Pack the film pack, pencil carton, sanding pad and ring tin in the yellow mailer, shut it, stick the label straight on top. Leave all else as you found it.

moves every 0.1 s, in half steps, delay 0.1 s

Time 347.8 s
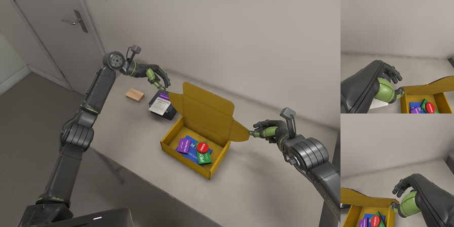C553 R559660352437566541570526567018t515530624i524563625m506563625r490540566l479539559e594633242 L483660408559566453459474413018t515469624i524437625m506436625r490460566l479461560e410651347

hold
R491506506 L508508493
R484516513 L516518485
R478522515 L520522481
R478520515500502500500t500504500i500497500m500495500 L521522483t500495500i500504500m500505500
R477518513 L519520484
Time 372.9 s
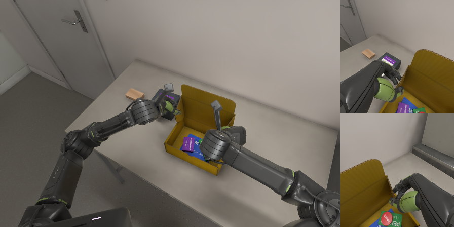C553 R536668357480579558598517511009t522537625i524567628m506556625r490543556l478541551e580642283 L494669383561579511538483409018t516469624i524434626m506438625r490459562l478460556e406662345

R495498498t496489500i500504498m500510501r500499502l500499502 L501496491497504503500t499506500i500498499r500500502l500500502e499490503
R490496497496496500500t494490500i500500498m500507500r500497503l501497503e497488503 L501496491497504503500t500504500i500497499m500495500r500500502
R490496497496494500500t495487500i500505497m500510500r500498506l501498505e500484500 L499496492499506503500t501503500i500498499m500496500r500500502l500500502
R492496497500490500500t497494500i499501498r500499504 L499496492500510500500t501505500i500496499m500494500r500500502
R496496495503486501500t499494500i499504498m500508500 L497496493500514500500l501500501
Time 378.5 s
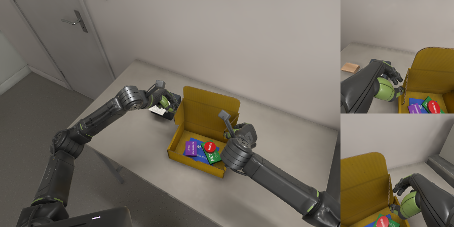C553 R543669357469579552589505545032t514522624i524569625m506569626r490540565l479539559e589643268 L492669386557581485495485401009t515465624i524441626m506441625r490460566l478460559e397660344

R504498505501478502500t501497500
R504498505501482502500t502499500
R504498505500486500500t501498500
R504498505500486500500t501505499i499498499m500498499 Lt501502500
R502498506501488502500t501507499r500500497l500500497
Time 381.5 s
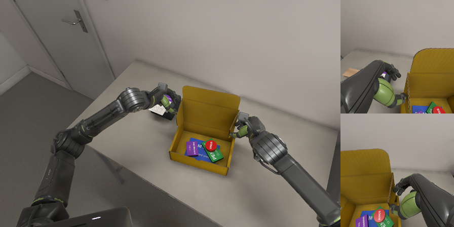C553 R546669359450580532562507578030t515525624i523570625m506569625r490540566l478539559e592644257 L494669389556583491492494400041t516482624i524426626m506426625r490460566l478460559e398660344

R506494500496482495500 L514496498504532500500t501499500
R506496500499482496500 L514496497504532500500
R504496500499484496500 L514496497502532499500
R502498499499488496500i500499501 L514498497501532497500
R502498499499490498500 L512498497501532497500t501500500
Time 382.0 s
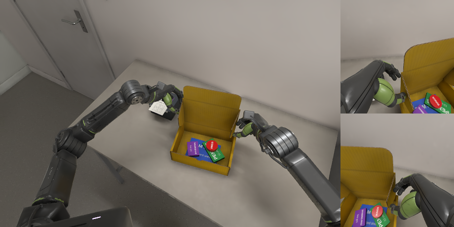C553 R548669359449583523550507586030t515525624i524570625m506570625r490540566l478539560e592643257 L498669388551583477463497407040t515481624i524426626m506426625r490460566l478460559e401660345

R499498498500492500500 L509498496500530500500
R499498498500494500500i501499500 L507498497500526500500
L506498498499518498500
hold
hold
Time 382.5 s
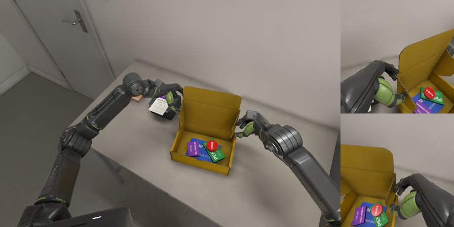C553 R549669359448583520546507589030t515525624i524569626m506570625r490540566l478539560e592644257 L500669388546582466445497417040t514482624i524426626m506426625r490460566l478460559e404659345

Lt502498500
Ri500500499 Lt502497500i500502499m500502500
R495498498500498500500 L497500493502500499500t501495500i500503500
R493500494 L496500489504500499500t501490499i500506499m500504499r500500498l501500498
R493502488502498499500 L493502483508498499500t502485497i499508499m500507498r500500497
R493506481502496499500 L492504480510498498500t501502500i500498500m500499500r500500501l500500501
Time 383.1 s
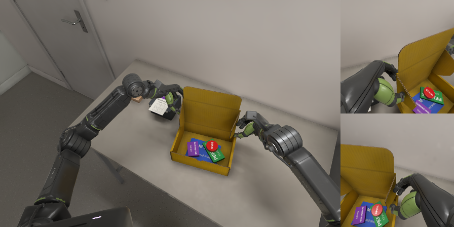C553 R548669358448583520545507589030t515525624i524569625m506570625r490540566l478539560e593644256 L499669386546583468445499416031t514476624i524430625m506429625r490460565l479460558e402661345

R490510474502496499500i500501501 L491508471513500495500m500497501
R488512470502496499500 L488514466517500493500t501506501i500497500
R487516468504494499500 L488518464521500494500i500499500e458524487
R487522468504494499500 L488520464521500494500t501503501
R488526470502494499500 L488526464521500494500
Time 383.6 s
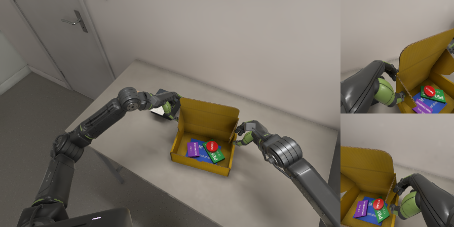C553 R546673351448583520542504591030t515525624i524570626m506570625r490540566l478539560e594646249 L497672379550584482446514417036t515479624i524427625m506428625r490460566l478461560e392667341

R489524472502494499500 L487526467522500491500
R490528474502494499500 L488530470522500491500
R491530473504494499500 L489532472521500494500i500501500
R491532478503494497500 L492534475519500494500t500499500
R493532483503496497500i500499500 L494534479519500494500
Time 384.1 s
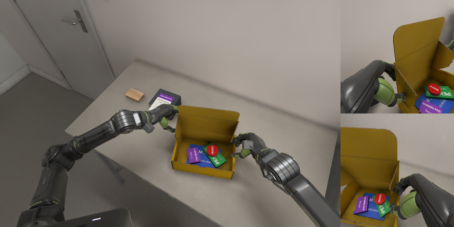C553 R544681344448583520537501593030t515525624i524570626m506570625r490540566l478539560e595648242 L495679372556583498448534422039t516481625i524426625m506428625r490460566l478461560e384675335

R494530485502496499500 L493532483519500494500i500503500
R497528486502496499500 L494530485517500495500t499499500
R496522491502496499500 L496524489516500496500i499504500
R495520493502496499500i500500499 L495518493512500497500t499499500
R499510496 L496512495507500497500t500499500
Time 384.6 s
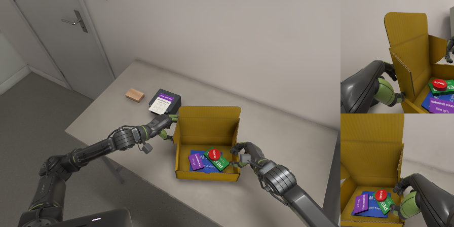C553 R543689341448583519533499594030t515525624i524569626m506570625r490540566l478539560e595649239 L494686368560579511449548429037t515480625i524428626m506428625r490460566l478461560e380683329

hold
Ri501501500
R497498499 Lt500499499
Ri500501501 Li500499500
Lt500501500
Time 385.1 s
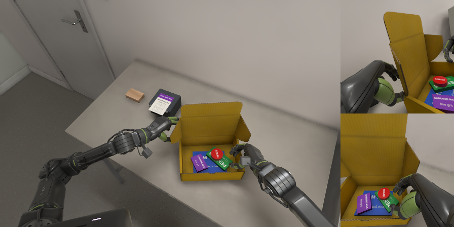C553 R543690341448583520533498594030t515525624i524569625m506570625r490540566l478539560e595649239 L494687368561578512450550430034t515478624i523429625m506428625r490460566l478461560e380684328

Lt500501500
Ri500499500
R497496497499498498500t500504500i500494500m500495500 L493496499t500496500i500505500m500505500
R488496492498492494500 L478490500
R479496485497486488500t500504500e502488506 L461484499t500496500i500506500m500505500
R469494476497478482500t500504499i500497499m500498499e500488511 L445480498500500500500t500496500i500505500m500505500
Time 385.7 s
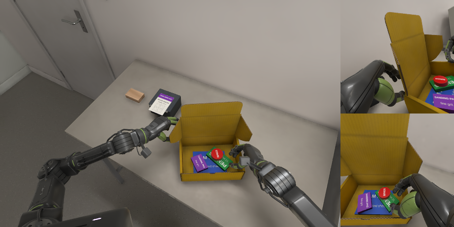C553 R542690339450585517529499596022t515528624i524565626m506565625r490540566l478539560e595648240 L491686368561578512450550430028t515475624i523433626m506432625r490460566l478461560e376682328

R460492471496474478500t500499500i500500499m500499500 L440476500498498501500
R457494468495470476500t500500501i500501500 L441466504493494499500t500497500
R460496471496472478500 L448458506488488496500t500499500i500501500
R469502476495476483500t500501500 L457450511483480496500t501493499i500504499m500503499r500500498l500500499
R478514483497484488500 L467446513481476495500t500499500i501500500m500501500r499500500l500501500e490472508
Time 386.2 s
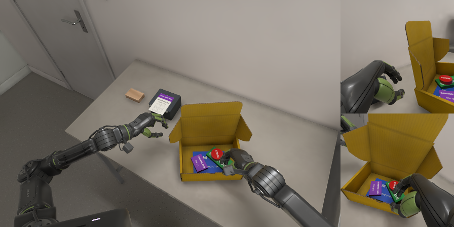C553 R533689332465594503505499600021t515529625i524565625m506564625r490540566l478539560e595647244 L476678369562578512456546423019t515471624i523437626m506437625r490460566l478461560e365675325

R489530489498492494500 L469444515478476494500t500499500m500499500
R496538495t500505500i500495500m500495500 L469444515478476494500r500500501
R499540498t500504500 L472444516478474494500i500499500
R499532498t500504500i500495500m500495500 L480448519478474494500
R499516498t500504500i500494500m500495500 L493454526478474494500
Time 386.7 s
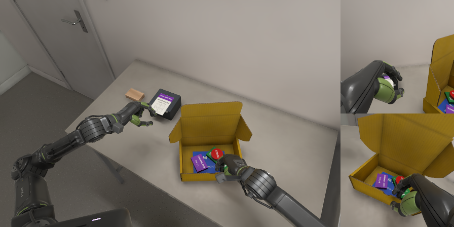C553 R531698330469595500499500600012t515533624i524560625m506560625r490540566l478539560e594650245 L468663374563577511478531407018t515469624i524437625m506436625r490460566l478461560e366668329

R499504498t500504500i500495500m500495500 L512460534478474494500
Rt500504500i500494500m500494500 L532468541478474494500
Rt500504500i500494500m500494500 L546474546478474494500
Rt500504500 L554478549478476494500
R497498499500502500500t500506498i499497498m500497498 L555482547481478495500
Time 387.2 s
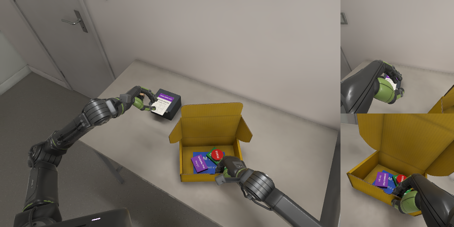C553 R531700330469595500500500600000t515537625i524553626m506553626r490540566l478539560e594650245 L476655385566575510503511401018t515469624i524437625m506436625r490460566l478461560e385663340

R488498503499508498500t501515494i498494497m499494496r500500497l501500498 L543486537486482497500
R479498506499514498500t503523490i497491495m499491494 L527490524490488497500
R471498509500520500500m499490494r500500497l501500497 L511494511495494498500
R468498513502524499500t503522491i497489496m499489494r500500497
R467496513502524499500i497489496r500500497l501500497
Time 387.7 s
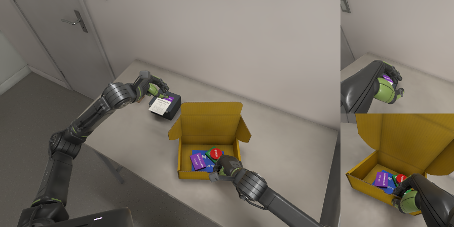C553 R527700332469595503512500599000t515540624i524552625m506552625r490540563l479539557e593652252 L485652392566575509514499401018t515469624i524437625m506436625r490460566l478461560e395661344

R467496513500524500500r500500497
R467498515500524500500r500500497l500500498
R468498517500524500500r500501497l500500498
R468498517500524500500e475504562
R467498515499524498500l500501498e473506562
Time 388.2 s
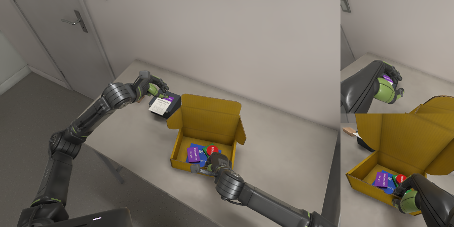C553 R519700337470595510534500594000t515539624i523552626m506552625r490540558l479539553e588656267 L484652392566574509514500401018t515469624i524437625m506436625r490460566l478461560e395661344

R470498516499524498500
R470498516500522500500r499501499l500501499
R470498516500522500500
R471498518499522498500
R471498518499522498500r500501499l500501499
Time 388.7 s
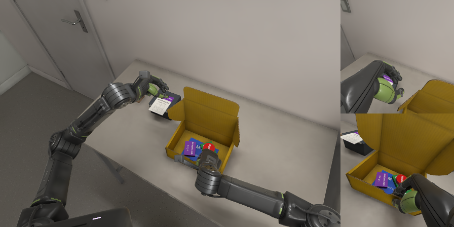C553 R511700342473595516553500585000t515539624i523552626m506552625r490541557l478540552e579659282 L484652392566574509514500401018t515469624i524437625m506436625r490460566l478461560e395661344

R471498518502520499500
R474498517502518499500
R481498512500514500500
R491498506500508500500
hold
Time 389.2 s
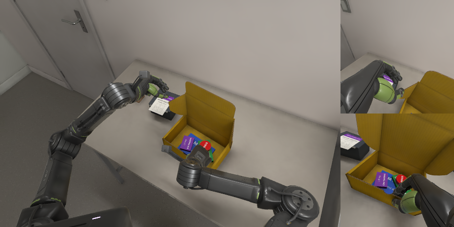C553 R504700347477595521566500575000t515539624i523552626m506552625r490542556l478541551e571660291 L484652393566574509514500401018t515469624i524437625m506436625r490460566l478461560e395661344

R501498497
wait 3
R501498497
hold
R501498497
hold
hold
R497498508500506500500
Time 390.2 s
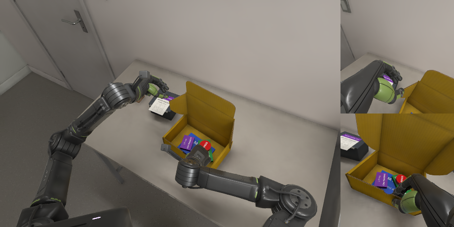C553 R505700347477595521566500575000t515540624i523552626m506552625r490542556l478541551e571660291 L484652393566574509514500401018t515469624i524437625m506436625r490460566l478461560e395661344

R491498516500512500500
R487498520500514500500e474496526
R489498520500512500500t502516494i499492497m500492496r500501500e477486524
R494498511500508500500t501506498i500497499m500497499r500501500
Rt500499500i500501500m500501500r500499500
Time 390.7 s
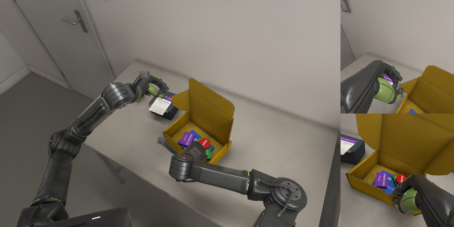C553 R502700352479595523574500568000t515539624i524552626m507553626r490543556l478541551e565659296 L484653393566574509514500401018t515469624i524437625m506436625r490460566l478461560e395661344

Rt500497500i499503500m500503500r500499500
Rt500496500i500505500m500505500
Rt500483500i499514500m499517500r500499504l501498502
Rt500483500i500517500m499519500l501498505
Ri500515500m500514500r500499507l500499504
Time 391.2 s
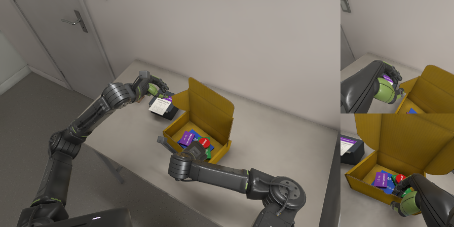C553 R502700352479595523574500567028t515524624i523566626m506569626r490541559l479540553e565659296 L484652393566574509514500401018t515469624i524437625m506436625r490460566l478461560e395661344

Rl500499503
Rr500500504l500501503
Rr500500502l500500503
Rr500500502
Rl500500502
hold
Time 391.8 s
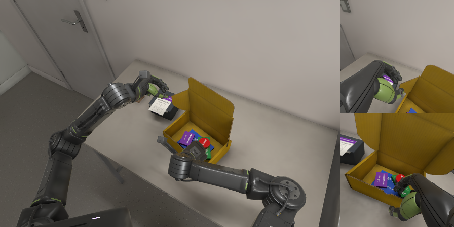C553 R502700351479595523574500567040t515519624i524574626m506574626r490540566l478539559e565659296 L484652393566574509514500401018t515469624i524437625m506436625r490460566l478461560e395661344

R501494497l501500501
R501476497e501476504
R503456497e504454505
R517440484e520450492
R537436470501500502500
R556436456503500503500
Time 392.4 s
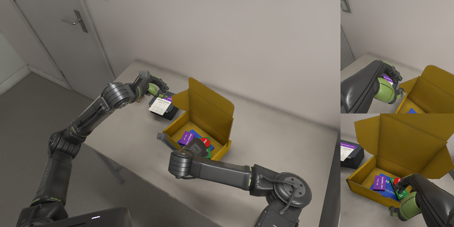C553 R505690350479595523574500567040t515519624i524574626m506574626r490540566l479539559e570649294 L484653393566574509514500401018t515469624i524437625m506436625r490460566l478461560e395661344

R569436446504500505500
R574438442504500505500
R574438442504500505500
R577440450504500505500
R581444461505500507500
